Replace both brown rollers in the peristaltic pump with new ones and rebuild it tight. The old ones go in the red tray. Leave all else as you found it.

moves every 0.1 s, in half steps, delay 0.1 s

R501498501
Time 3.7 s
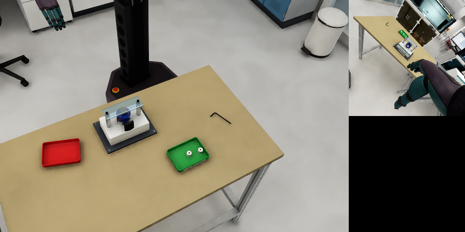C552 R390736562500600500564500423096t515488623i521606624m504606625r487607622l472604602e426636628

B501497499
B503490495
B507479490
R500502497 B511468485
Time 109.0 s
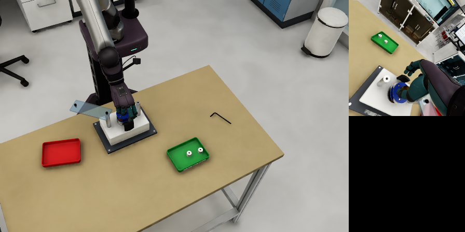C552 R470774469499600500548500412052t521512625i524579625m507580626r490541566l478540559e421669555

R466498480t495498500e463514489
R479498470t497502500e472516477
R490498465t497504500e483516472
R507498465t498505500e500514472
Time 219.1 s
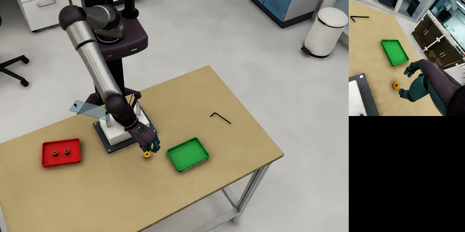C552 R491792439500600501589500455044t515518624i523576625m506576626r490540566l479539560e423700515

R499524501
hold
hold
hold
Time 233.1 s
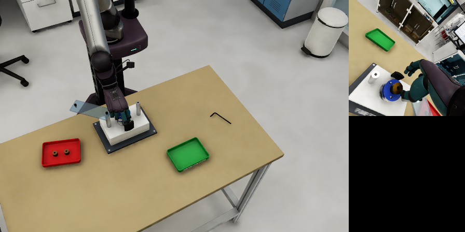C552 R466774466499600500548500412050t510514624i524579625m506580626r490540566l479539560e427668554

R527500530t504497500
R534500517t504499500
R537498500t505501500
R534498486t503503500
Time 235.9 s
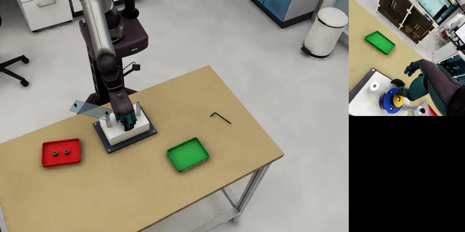C552 R469774461499600500548500412041t515524623i524579625m506580626r490540566l479539560e430669550

R469502531t495492501
R482502538t497489501
R499502541t500489501
R514500540t503491501
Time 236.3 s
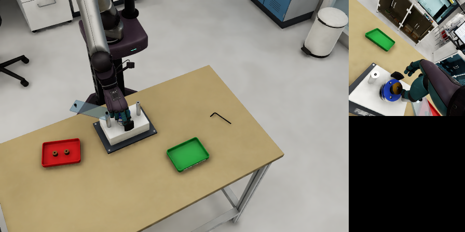C552 R466775466500600500548500412050t510514624i524579625m506580626r490540566l479539560e427668554

R526500528t504495500
R534500517t504498500
R535498501t503502500
R534498486t503504500
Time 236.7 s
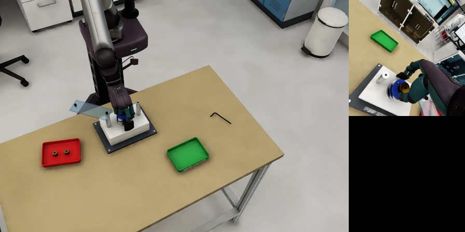C552 R470775469499600500548501412056t514509624i524579625m506580626r490540566l479539560e430667556

R525498474t502505500
R513498465t501507500
R497500463t499507500
R483498463t497507500
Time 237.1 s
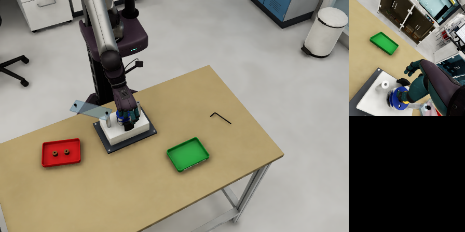C552 R474775465500600501548501412053t520511625i524579625m506580626r490540566l479539560e432668552

R469500472t494506500
R458500483t492503499
R453502502t491499499
R456502519t492495500
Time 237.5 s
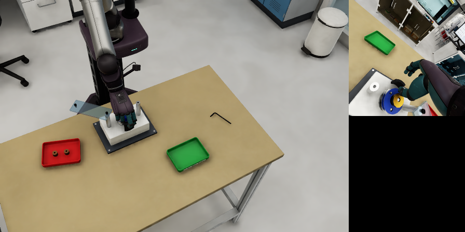C552 R469775461499600500548500412041t516523623i524579625m506580626r490540566l479539560e430669550

R469502531t494492501
R483502540t497490501
R500502542t500490501
R513498538t502494500
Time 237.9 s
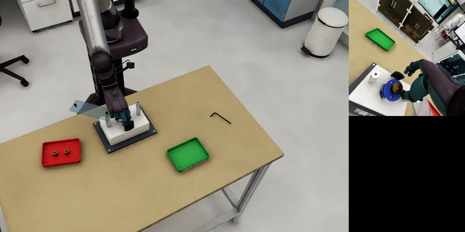C552 R466775466499600500548500412051t509514624i524579625m506580626r490540566l479539560e427668554

R526498528t504496500
R533498518t504500500
R525498508t504503500
R516500504t503504500
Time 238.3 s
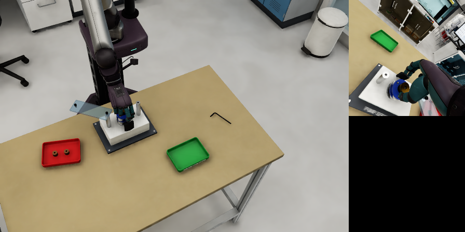C552 R470775470499600500548501412055t514510624i524579625m506580626r490540566l479539560e430667556

Rt502505500
Rt502505500
Rt501505500
Rt500504500
Rt499504500
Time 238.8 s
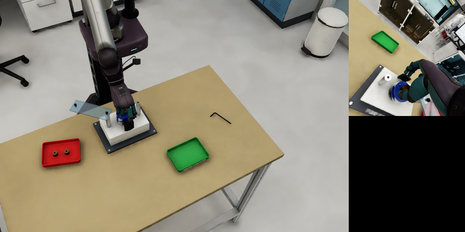C552 R471775470499600500548501412050t517514625i524579625m506580626r490540566l479539560e431667556

hold
R497498500t498503500
hold
Rt497503500
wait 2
R508500491t496503499
R517500480
R518500470
R513498462
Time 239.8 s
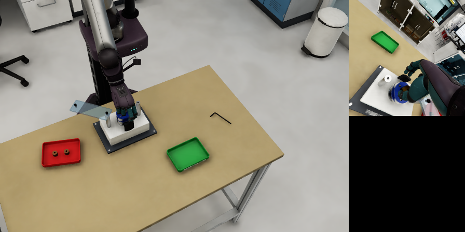C552 R473775469500600501548501412054t516511624i524579625m506580626r490540566l479539560e432667554

R496498459t496508500
R481498462t494508499
R466498472
R458500486t490502499
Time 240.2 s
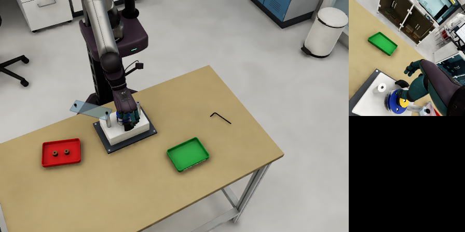C552 R473775462500600500548501412044t518520624i524579625m506580626r490540566l479539560e432669550

R456502502t493497500
R460502517t495494501
R473500530t501494501
R486498537t504495501
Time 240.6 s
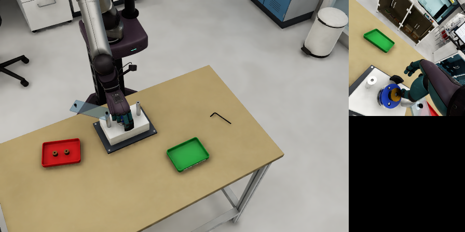C552 R466775462500600500548501412046t510518624i524579625m506580626r490540566l479539560e427669551

R500500540t505497500
R514500537
R528500528t505499500
R537498517t504501500
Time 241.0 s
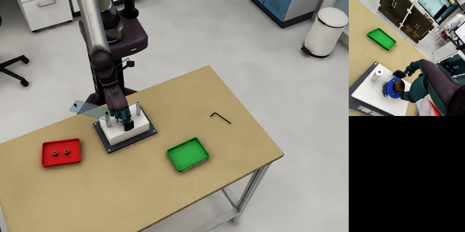C552 R466775468499600500548500412052t512513624i524579625m506580626r490540566l479539560e428667555

R540498500t505502501
R537498486t505504501
R528498472t504507500
R515498465t502509500
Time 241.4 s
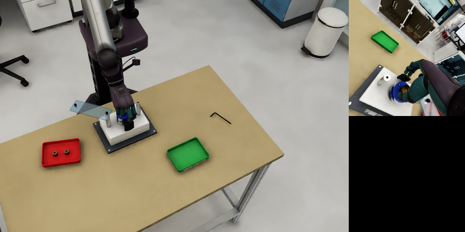C552 R472775468500600501548501412056t517508625i524579625m506580626r490540566l479539560e432668554

R498498462t500509499
R483498463t497508499
R469498472t495506499
R458500483t493503500
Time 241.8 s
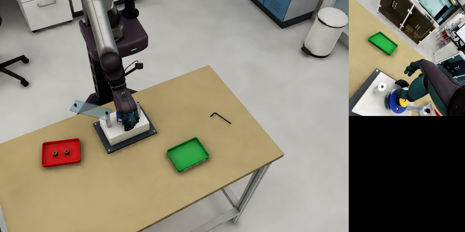C552 R473775462500600500548501412045t522520624i524579625m506580626r490540566l479539560e431669550

R456500499t492499500
R459502516t492494501
R470502530t494491501
R482502538t496489501
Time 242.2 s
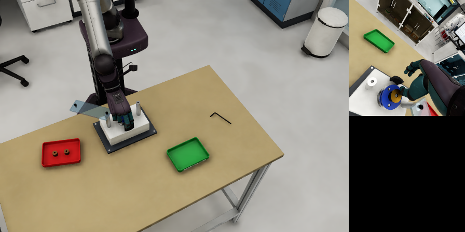C552 R466775463500600500548500412042t512522624i524579625m506580626r490540566l479539560e428669551

R499502541t500489501
R514500537t502492500
R526498528t503495500
R534498517t503498500
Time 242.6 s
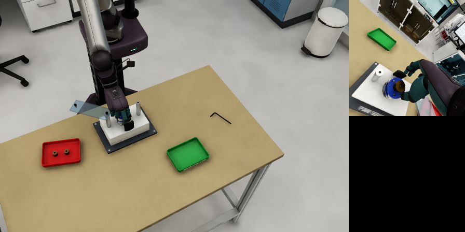C552 R467775468500600500548500412054t511511624i524579625m506580626r490540566l479539560e428667555

R535498501t503501500
R534498486t503503500
R525500474t502504500
R515498465t502508500
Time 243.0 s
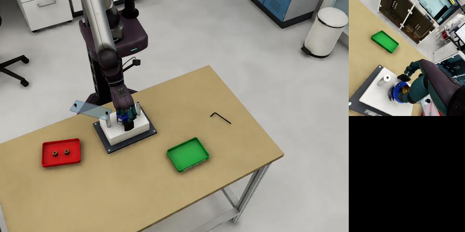C552 R472775468500600501548501412058t515506624i524579625m506580626r490540566l479539560e432668553

R498498462t500510500
R483498460t498511500
R467498470t495510500
R458500483t492506499
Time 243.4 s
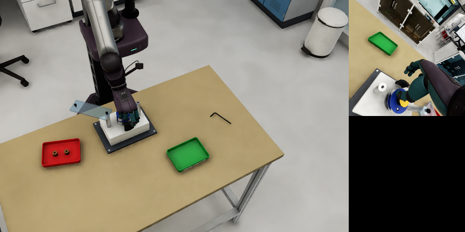C552 R473775462500600500548501412046t522518624i524579625m506580626r490540566l479539560e432669550

R453502502t490501499
R458502517t491496500
R469502531t494492501
R482500538t497490501
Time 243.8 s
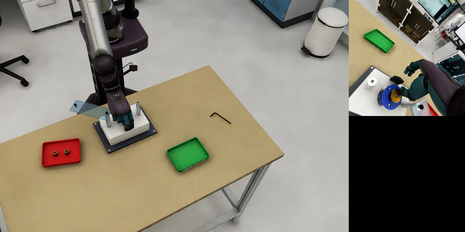C552 R467775462499600500548501412042t512523623i524579625m506580626r490540566l479539560e428669551

R499500538t500492500
R514500537t502494500
R527500527t503496500
R534500517t504499501
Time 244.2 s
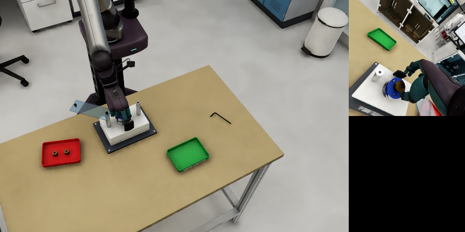C552 R467776468500600500548500412053t510511624i524579625m506580626r490540566l479539560e428667555

R537498500t504501501
R534498486t504504501
R524498473t503506500
R514498466t502508500
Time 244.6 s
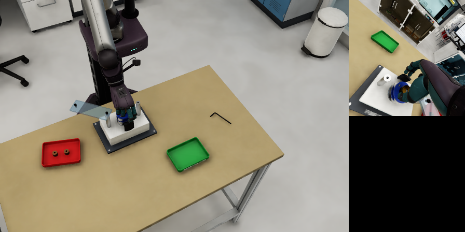C552 R472776468500600501548501412058t516507625i524579625m506580626r490540566l479539560e432668553

R497498460t499510499
R483500463t497508499
R467498470t494507499
R458500483t491504500
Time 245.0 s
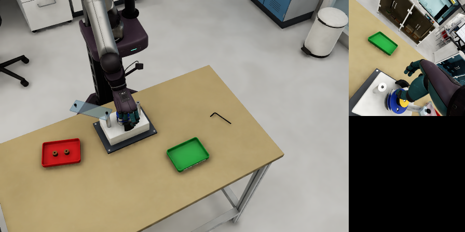C552 R473776462500600501548501412046t523519624i524579625m506580626r490540566l479539560e432669550

R452500500t489500500
R458502517t491495500
R469502531t494492500
R482500538t497491501
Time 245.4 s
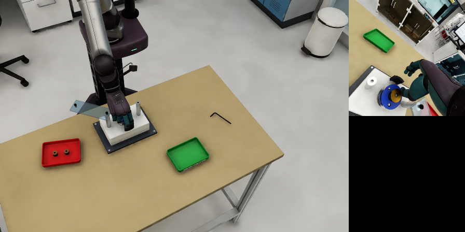C552 R467776462499600500548501412044t511521623i524579625m506580626r490540566l479539560e428669551

R500500540t502495501
R513500538t504497501
R520500534t505499500
R523500531500496500500t505500500
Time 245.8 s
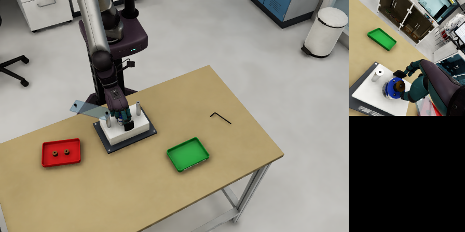C552 R466776468499600500548500412052t511513624i524579625m506580626r490540566l479539560e428667555

R511500523500482500500t504502500
R497500517500460500500t502502500
R487500510501436499500t500501500
R484496504501414499500
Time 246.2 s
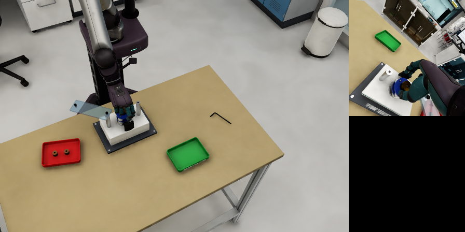C552 R468776472499600500559501419051t516514624i524579625m506580626r490540566l479539560e421669554

R486494503500400497500
R486494503500400497500
R489496503499426499500
hold
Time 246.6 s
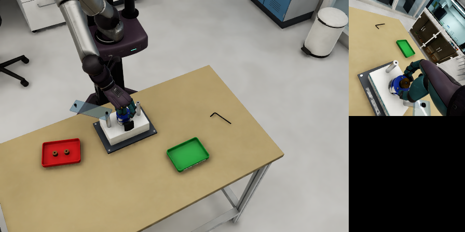C552 R466776472499600500591501459051t515514624i524579625m506580626r490540566l479539560e403680546

R497498503
hold
hold
hold
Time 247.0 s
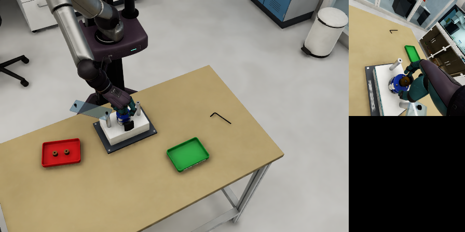C552 R466776472499600500595501470051t515514624i524579625m506580626r490540566l479539560e401682545

hold
hold
R501498504
hold
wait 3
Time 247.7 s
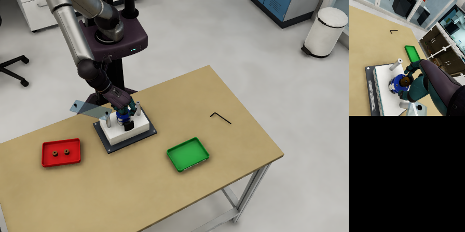C552 R466776472499600500595501470051t515514624i524579625m506580626r490540566l479539560e401682545

Rt500505500i500495500m500494500
hold
Rt500505500i500495500m500494500
Rt499504500i500495500m500494500
Rt499504500i500495500m500494500
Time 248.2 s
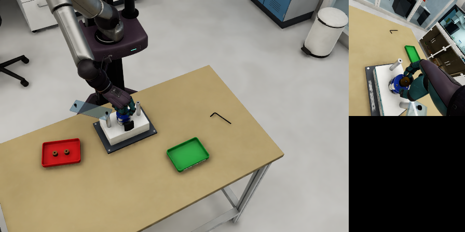C552 R466776472499600500595501470038t515520624i524573625m506572626r490540566l479539560e401682545

Rt500504500i500495500m500494500
Rt500504500i500495500m500494500
Rt500505500i500495500m500494500
Rt500505500i500495500m500497500
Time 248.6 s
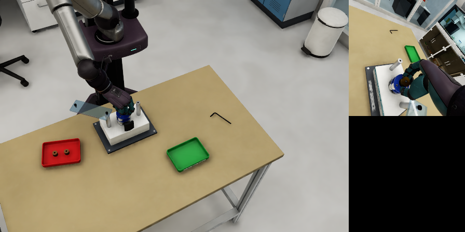C552 R466776472499600500595501470025t515525625i524566626m506565626r490540566l479539560e401682545

Rt500505500i500497500m500500499
Rt500507498i500496499m500495498r500500499l500500499
Rt502521494i499490497m500488495r500500497l500501498
Rt503526490i498486495m499485493l501500497
Rm499486494r500500497l501501497
R500498503500508500500t503526490i497486495m500485494r500500497
R500498503500522500500t503526491l500500498
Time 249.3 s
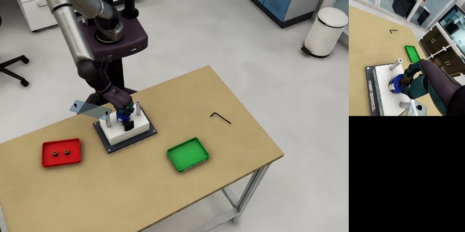C552 R466776472499600500595501470020t515528624i524564625m505563625r491540563l479540556e401682545

R500498503500536500500r499500497l500500498
R500498503500546500500
R500498503499550499500t505530489i498485495m498484493r500500497l500501498
R499498501499550499500t507533487i498483495m498482492r500501497l500501498
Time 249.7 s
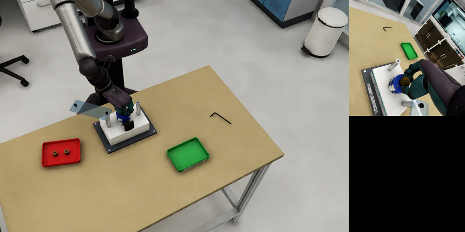C552 R466776472499600500588501453020t512528624i523563625m507563626r490540560l479540554e406677549

R499498501500550500500t509536484i497482493m498480490l500501498
R500498503500550500500t510536484m499480491r500501498l500501498
R499498501500550500500t512536484r500501499
R499498501500552500500
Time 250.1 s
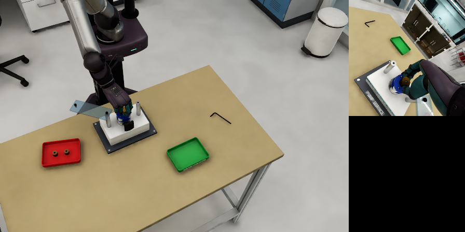C552 R466776473500600501572500430019t509529624i524562625m506563625r490541557l478541551e415671554

R499498501500546500500
R499498501499536501500t514536484r500501499
R499498501500496500500
Rt516537483m499480490
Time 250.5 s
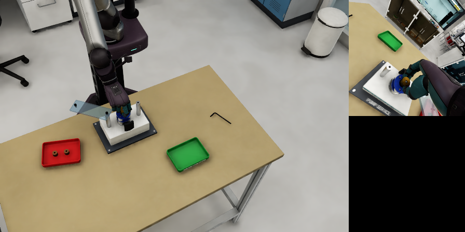C552 R466776472500600500554500416019t508529623i523562625m506563626r490542556l478542551e423668557

hold
hold
Rt515537483
R501500504500502500500
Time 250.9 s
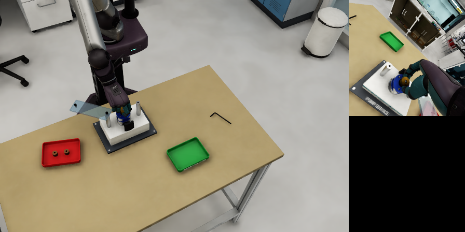C552 R466776472500600501561500420019t511528624i524562625m509563626r490543556l478542551e419669556

R501500504500514500500
R501500504500526500500
R501500504500538500500t516538483m496479490
R501500504500544500500
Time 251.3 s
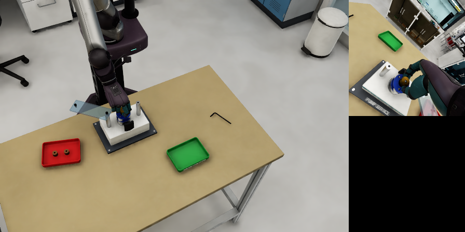C552 R466776472500600501554500416020t511528624i524562625m509563625r490543556l478542551e424667557

R501500504500546500500
R501500504500546500500
R501500504500546500500t519538482m499480490
R501498504500546500500t518531487i498486495m499484492
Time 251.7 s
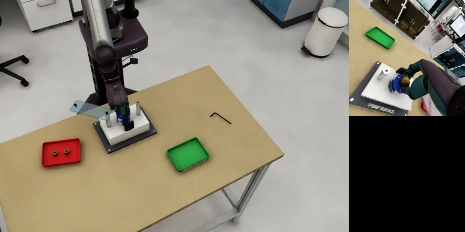C552 R466776472500600501531501405019t508529623i524562625m508563626r490543556l478542551e437665560

R501498504499536499500t509512498i499495499m498493498
Rt502499500i499501500m498500500
Rt503496501i499503500m499502500
Rt504495500i499505500m500503499
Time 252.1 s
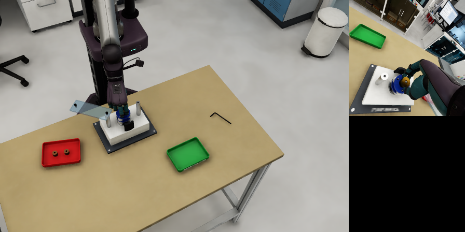C552 R466776472501600500517500401023t506527623i524563625m507566627r490543556l478542551e445664563

Rt505487500i500516500m500513499r500498503l500499501
Rt505490500m500514498r500498506l501498505
Rt505494500i500507500m500508499r500499505l500499504
Rt503500500m500501500r500500503l500499503
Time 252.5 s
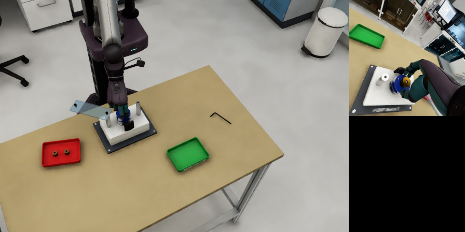C552 R466776473501600500515500401048t512516624i524578625m507579625r490541560l479540554e445664563

Rt502501501r500500502l500500502
Rr500500502
Rm500499500r500500502l501500502
Rr500500502
Rr500500502l500500502
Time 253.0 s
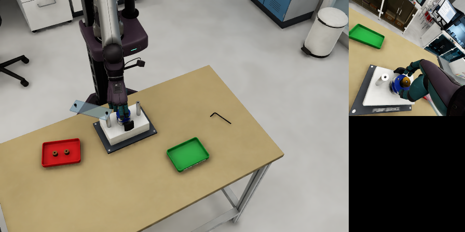C552 R466776472501600500515500401046t515516625i524577625m507578625r490541564l479539558e446664563

Rr500500502
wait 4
R496498501
hold
hold
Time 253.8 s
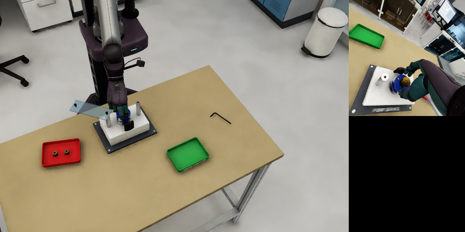C552 R466776472501600500515500401046t515516625i524577625m507578625r490541566l478540559e445664563

hold
R499474501500492500500t500495500i500505500m500505500
R496452501500484500500t500486500i500514500m500514500
R484446501501470501500
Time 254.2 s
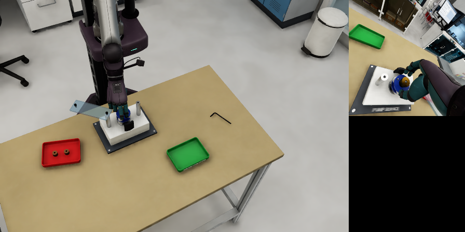C552 R466772472500600500520500402065t515507625i524587625m507587625r490541566l478540559e443664564

R477456503501458501500
R472466500500448500500
R470470502499444499500
R462476502500430497500e438510486
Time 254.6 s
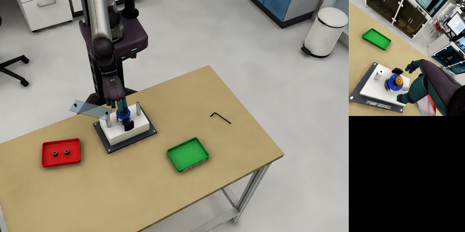C552 R462767473500600501543501409074t515502625i524591625m507591625r490541566l478540559e434663566

R452482500499412499500
R442490499499394499500
R435494500499380499500
R431496502500372497500
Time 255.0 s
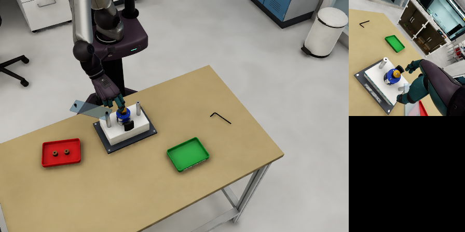C552 R454764472499600501583501444074t515502625i524591625m507591625r490541566l478540559e422667560

R428498502501366499500
R426500503501364499500
R424502503501362501500
R422504502501362501500
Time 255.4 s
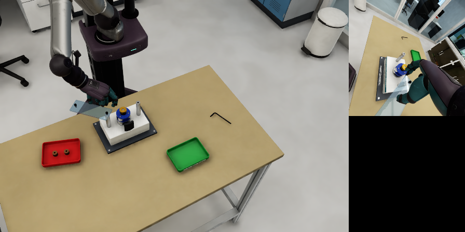C552 R443764472500600500599500515074t515502625i524591625m507591625r490541566l478540559e408678545

R417504502501362501500
R418506503503372503500
R426510503503392503500
R443512503501420504500
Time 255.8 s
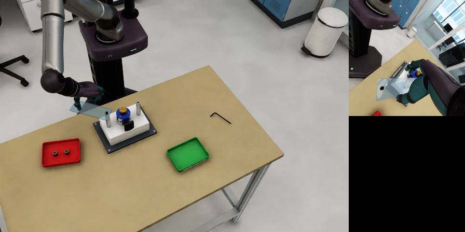C552 R429765472501600499560500580074t515502625i524591625m507591625r490541566l478540559e404689533

R465510502501452504500
hold
hold
hold
